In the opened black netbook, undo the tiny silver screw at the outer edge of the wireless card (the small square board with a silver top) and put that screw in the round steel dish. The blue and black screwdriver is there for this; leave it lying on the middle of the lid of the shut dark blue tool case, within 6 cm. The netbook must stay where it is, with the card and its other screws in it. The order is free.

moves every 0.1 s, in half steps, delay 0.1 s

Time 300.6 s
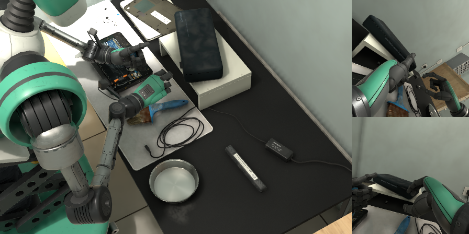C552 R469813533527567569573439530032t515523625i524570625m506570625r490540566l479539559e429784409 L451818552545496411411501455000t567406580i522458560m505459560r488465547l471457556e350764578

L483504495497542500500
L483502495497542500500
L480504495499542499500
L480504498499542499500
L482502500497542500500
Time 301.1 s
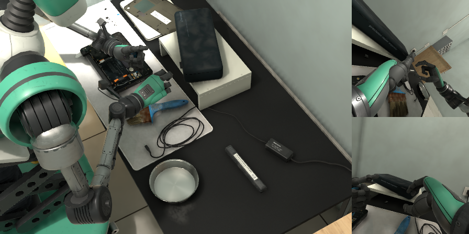C552 R469813533527567569573439530032t515523625i524570625m506570625r490540566l479539559e429784409 L445818550509496400400501491000t567406580i523458560m505459560r488465547l471457556e362763581

L482502502497542500500
L482502502497542500500
L485502502497534500500
L494502500
hold
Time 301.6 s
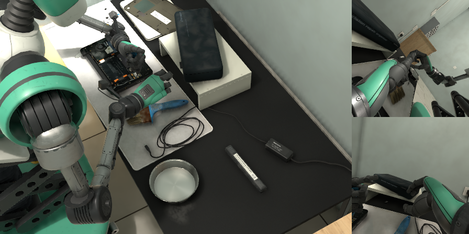C552 R469814533527567569573439530032t515523625i524570625m506570625r490540566l479539559e429784409 L439818551476495403403501524000t567406580i523458560m505459560r488465547l471457556e375764579

hold
L500504497
L499508499
L499510499
L499512499499502501500
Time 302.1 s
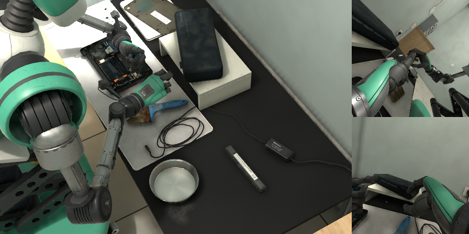C552 R469813533527567569573439530032t515523625i524570625m506570625r490540566l479539559e429784409 L439818552476496403403501524000t567406580i523458560m506459560r488465547l471457556e376765579

L501512499497494500500
L508512497496478502500
L514510496495464503500
L518510498495458503500
L517510499493458502500
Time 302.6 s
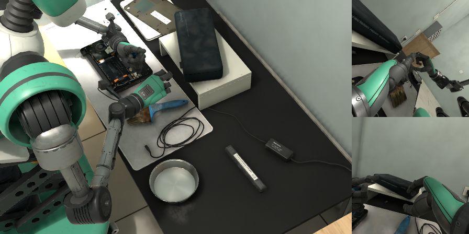C552 R469814533527567569573439530032t515523625i524570625m506570625r490540566l479539559e429784409 L443819550496497400400501504000t567406580i523458560m506459560r488465547l471457556e366764581

L514512499494458500500
L517512502494456500500
L519512503493456502500
L517512505493458502500
L514514505494458500500
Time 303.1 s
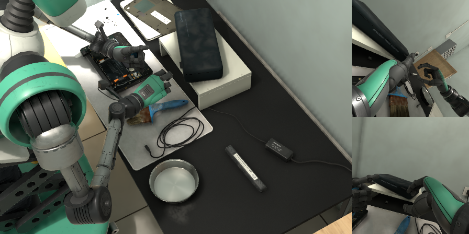C552 R469813533527567569573439530032t515523625i524570625m506570625r490540566l479539559e429784409 L449819551532498405405501468000t567406580i523458560m506459560r488465547l471457556e353764579

L515512508493456499500
L513514509493456499500
L513514509493456499500
L513516509494456500500
L511516512493456499500
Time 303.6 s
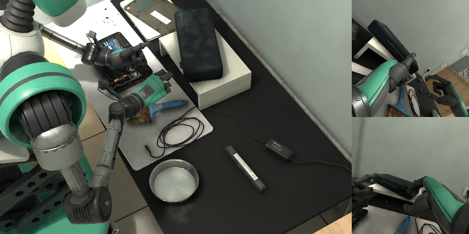C552 R469813533527567569573439530032t515523625i524570625m506570625r490540566l479539559e429784409 L455819553564498423423502436000t567406580i523458560m506459560r488465547l471457556e343768572

L512516513493456499500
L511516515493456499500
L507516517491456498500
L504516517493456496500
L505518515494456497500
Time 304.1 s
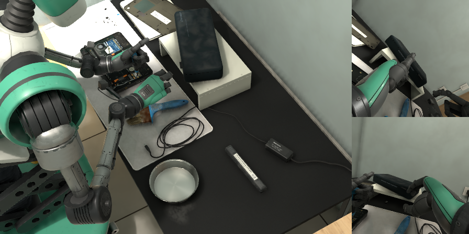C552 R469813533527567569573439530032t515523625i524570625m506570625r490540566l479539559e429784409 L459819558588498452452502412000t567406580i523458560m506459560r488465547l471457556e337777554

L504520517494456497500
L500518518493456496500
L498518517494456495500
L498520517496456496500
L498520514496462496500
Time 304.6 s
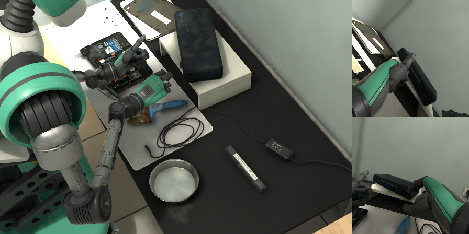C552 R469813533527567569573439530032t515523625i524570625m506570625r490540566l479539559e429784409 L462818564599498487487502401000t567406580i523458560m506459560r488465547l471457556e340784527

hold
L493518502
hold
hold
L494516497496504496500
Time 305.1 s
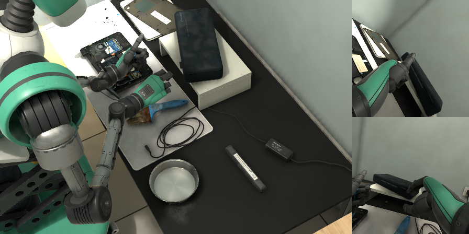C552 R469813533527567569573439530032t515523625i524570625m506570625r490540566l479539559e429784409 L462818565600498495495502400000t567406580i523458560m506459560r488465547l471457556e343785522

L494512492496520496500
L491506484497534495500
L489506482497538495500
L491504484496540496500
L489504485496540496500
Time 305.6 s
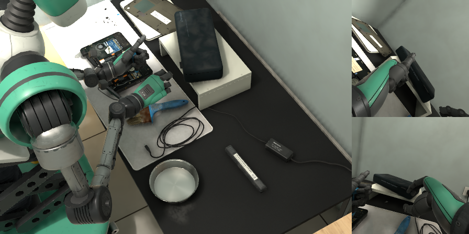C552 R469813533527567569573439530032t515523625i524570625m506570625r490540566l479539559e429784409 L461818560594497467467501405000t567406580i523458560m505459560r488465547l471457556e337781542

L488504484497540497500
L488504484499540499500
L488504484499540499500
L487504488496540499500
L484504488496542499500
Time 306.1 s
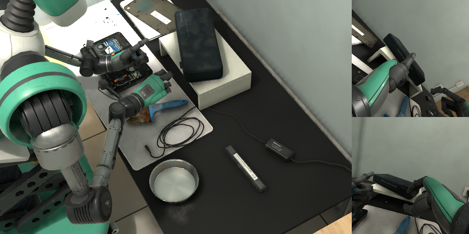C552 R469813533527567569573439530032t515523625i524570625m506570625r490540566l479539559e429784409 L457818555577496436436501423000t567406580i522458560m505459560r488465547l471457556e339772565

L484504488497542500500
L484504488497542500500
L485504489497540500500
L482504490499540499500
L481504491499542499500
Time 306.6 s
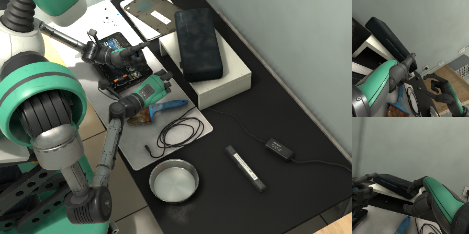C552 R469813533527567569573439530032t515523625i524570625m506570625r490540566l479539559e429784409 L452818552548496413413501452000t567406580i522458560m505459560r488465547l471457556e348765577

L481504494497542500500
L483502495497542500500
L481502497497542500500
L481504497497542500500
L482504500497542500500
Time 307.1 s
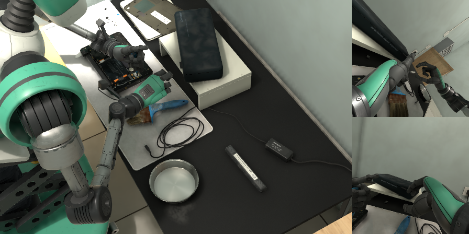C552 R469813533527567569573439530032t515523625i524570625m506570625r490540566l479539559e429784409 L445818550513496401401501487000t567406580i523458560m505459560r488465547l471457556e360763581

L482502500497542500500
L480502501497542500500
L480504501499542499500
L486504501499534499500
L493502502497518500500
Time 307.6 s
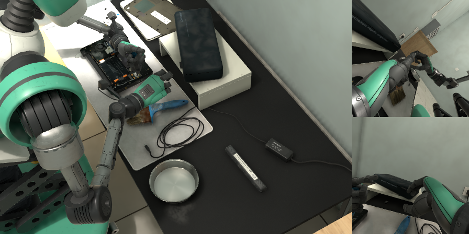C552 R469813533527567569573439530032t515523625i524570625m506570625r490540566l479539559e429784409 L439818551478496403402501522000t567406580i523458560m505459560r488465547l471457556e374764579

L497502500
L499502499497502500500
hold
hold
L501504499
L501508499
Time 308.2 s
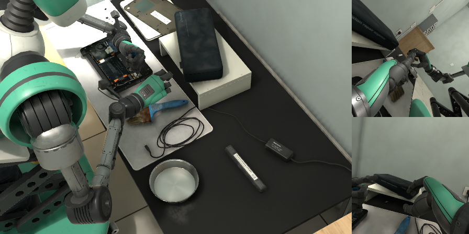C552 R469813533527567569573439530032t515523625i524570625m506570625r490540566l479539559e429784409 L439818552475495403403501525000t567406580i523458560m505459560r488465547l471457556e376765579

L500510497
L499512499
L503510500496492502500
L510512495496476502500
L515512495496464502500
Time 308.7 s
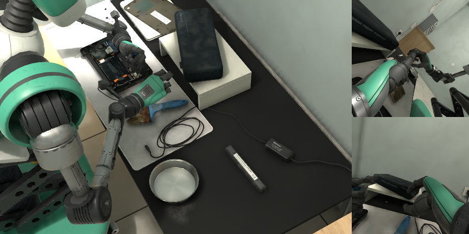C552 R469813533527567569573439530032t515523625i524570625m506570625r490540566l479539559e429784409 L440818551479497402402501521000t567406580i523458560m506459560r488465547l471457556e372764579

L515510498495460503500
L517510499493458502500
L517510502493458502500
L516512501494458500500
L517512502494456500500
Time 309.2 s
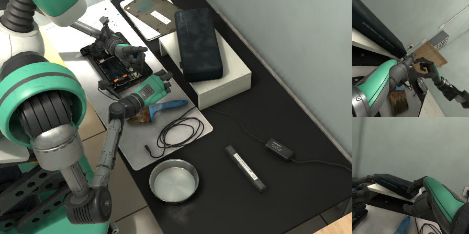C552 R469813533527567569573439530032t515523625i524570625m506570625r490540566l479539559e429784409 L446819550514497401401501486000t567406580i523458560m506459560r488465547l471457556e358764580

L519512506493456502500
L517514508493456502500
L515512508493456499500
L513514509493456499500
L513514509493458499500
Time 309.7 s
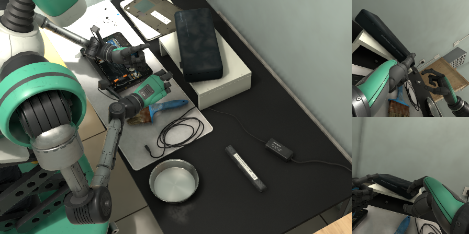C552 R469813533527567569573439530032t515523625i524570625m506570625r490540566l479539559e429784409 L452819552549497413413502451000t567406580i523458560m506459560r488465547l471457556e347766576

L513516509494458500500
L511514512493456499500
L509516514493456499500
L509516514494456497500
L508516515494456497500
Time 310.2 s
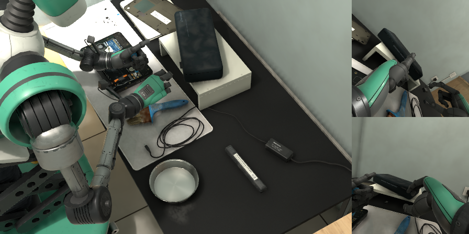C552 R469813533527567569573439530032t515523625i524570625m506570625r490540566l479539559e429784409 L457819556577498436436502423000t567406580i523458560m506459560r488465547l471457556e339773562

L504516517493456496500
L504516517493456496500
L504518517494456497500
L501518517494456497500
L499518516496456496500
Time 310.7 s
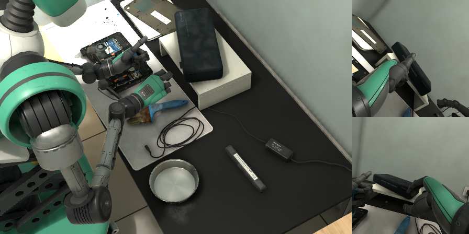C552 R469813533527567569573439530032t515523625i524570625m506570625r490540566l479539559e429784409 L461818561595498469469502405000t567406580i523458560m506459560r488465547l471457556e337782538

L498518517496456496500
L499520516494462497500
hold
L492518503494492495500
L492518500
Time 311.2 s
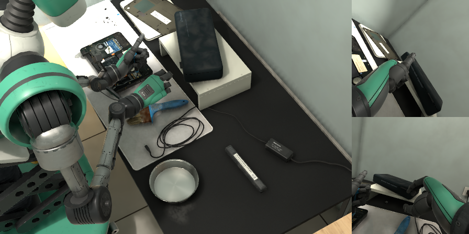C552 R469813533527567569573439530032t515523625i524570625m506570625r490540566l479539559e429784409 L462818565600499495495502400000t567406580i523458560m506459560r488465547l471457556e343785522

hold
L493516496497504495500
L491510489497520495500
L491508484497534495500
L492506482496540496500
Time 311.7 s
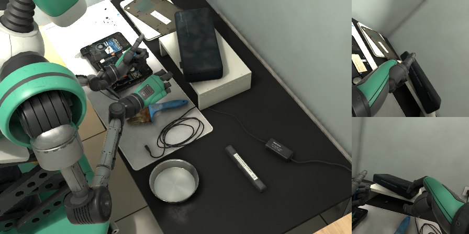C552 R469814533527567569573439530032t515523625i524570625m506570625r490540566l479539559e429784409 L462818563599498485485502401000t567406580i523458560m506459560r488465547l471457556e339784531

L491504484496540496500
L491504484497540497500
L488504484497540497500
L486504485497540497500
L488504487496540499500
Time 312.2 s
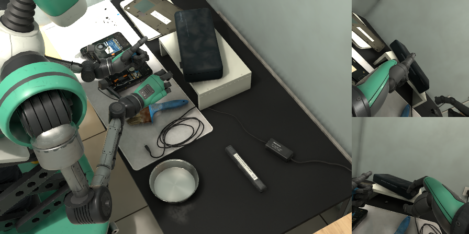C552 R469813533527567569573439530032t515523625i524570625m506570625r490540566l479539559e429784409 L459818558587496450451501413000t567406580i523458560m505459560r488465547l471457556e337776557

L488504487497540500500
L485504487499540499500
L482504487499542499500
L484504488497542500500
L482504490497542500500
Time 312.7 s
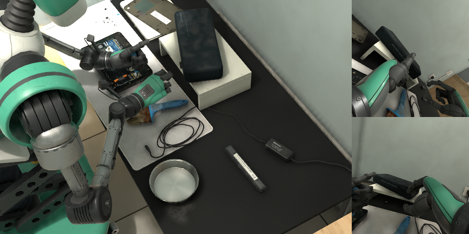C552 R469813533527567569573439530032t515523625i524570625m506570625r490540566l479539559e429784409 L454818553563496423423501437000t567406580i522458560m505459560r488465547l471457556e344767574

L481502494496542499500
L483504492497542500500
L484504494497540500500
L481504494499540499500
L480504495499542499500
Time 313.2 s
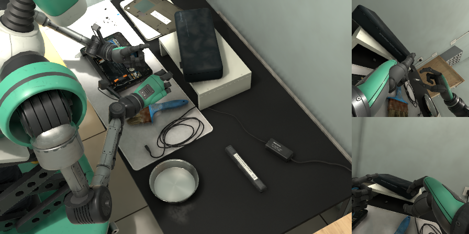C552 R469813533527567569573439530032t515523625i524570625m506570625r490540566l479539559e429784409 L449818551531496405405501469000t567406580i523458560m505459560r488465547l471457556e355764580

L481502497497542500500
L482502500497542500500
L482504500497542500500
L482504502497542500500
L482502502497542500500
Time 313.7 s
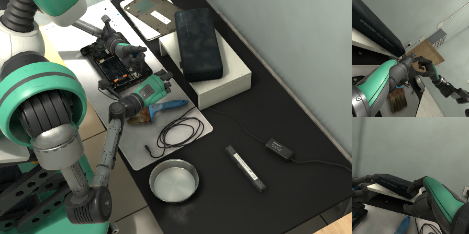C552 R469813533527567569573439530032t515523625i524570625m506570625r490540566l479539559e429784409 L442818551494495400400501506000t567406580i523458560m505459560r488465547l471457556e368764580

L485502502497534500500
L490504499499520499500
L496504499
hold
hold
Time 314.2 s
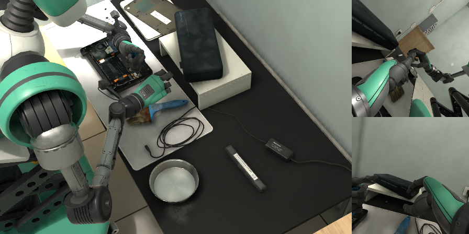C552 R469813533527567569573439530032t515523625i524570625m506570625r490540566l479539559e429784409 L439818552475496403403501525000t567406580i523458560m505459560r488465547l471457556e376765579

L500504497
L500508497
L500510497
hold
L504512498497492503500
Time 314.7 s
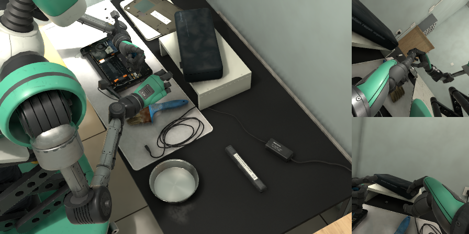C552 R469813533527567569573439530032t515523625i524570625m506570625r490540566l479539559e429784409 L439818551475497403403502525000t567406580i523458560m506459560r488465547l471457556e376765579

L511510499495476503500
L515510495495464503500
L515512495496460502500
L515512498494458500500
L518510500493456502500
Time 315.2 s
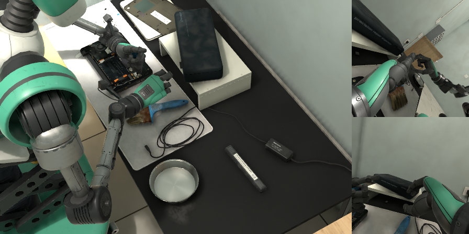C552 R469813533527567569573439530032t515523625i524570625m506570625r490540566l479539559e429784409 L444819550503498400400502497000t567406580i523458560m506459560r488465547l471457556e363764581

L519512503493456502500
L517512505493458502500
L517512505493458502500
L515512508493456499500
L515514508493456499500
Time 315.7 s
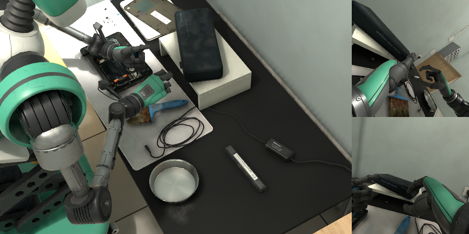C552 R469813533527567569573439530032t515523625i524570625m506570625r490540566l479539559e429784409 L450819551539498408408502461000t567406580i523458560m506459560r488465547l471457556e351764578

L513514509493456499500
L515516508494456500500
L512514511493456499500
L512514513493456499500
L511516515493456499500
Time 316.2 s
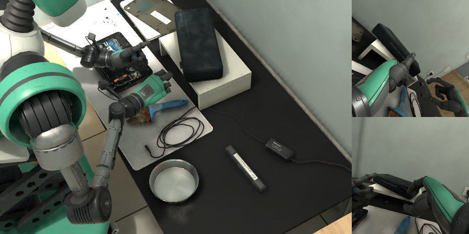C552 R469813533527567569573439530032t515523625i524570625m506570625r490540566l479539559e429784409 L456819554570498429429502430000t567406580i523458560m506459560r488465547l471457556e341770569

L508516512494456497500
L506516514494456497500
L505518515494456497500
L504516517493456496500
L502518518493456496500
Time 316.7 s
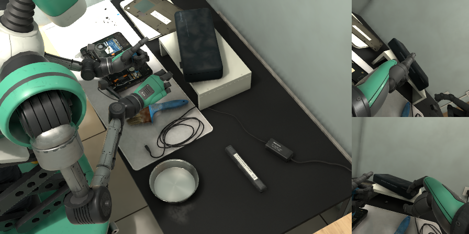C552 R469813533527567569573439530032t515523625i524570625m506570625r490540566l479539559e429784409 L460818559591498459459502409000t567406580i523458560m506459560r488465547l471457556e337779548

L502520518494456497500
L501518517494456497500
L498518517496456496500
L495518514494464495500
L493518507494480495500
